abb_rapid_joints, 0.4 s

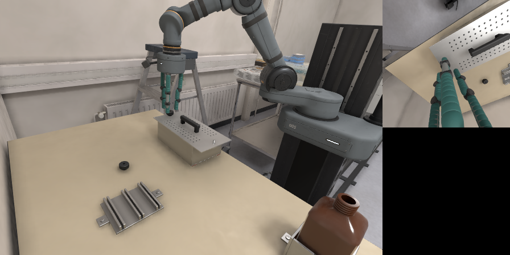R joints 57 -15 28 91 -19 71 106, 442 -388 114, 2 -1 -100, -22 98 -1, 42. Torso joints 655. Base. Camera 876 233 409, -60 -66 -45, -76 64 7
MoveAbsJ [56.7,-15.4,27.6,91.1,-18.8,70.6,106.2], vmax, fine, tool0;
g_MoveTo 42.0;
Set_torso [655.4];
Set_base [0.0,0.0,0.0];

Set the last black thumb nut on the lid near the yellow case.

MoveAbsJ [56.3,-23.1,26.9,93.1,-6.0,57.7,80.4], vmax, fine, tool0;
g_MoveTo 48.0;
Set_base [0.1,-0.1,0.0];
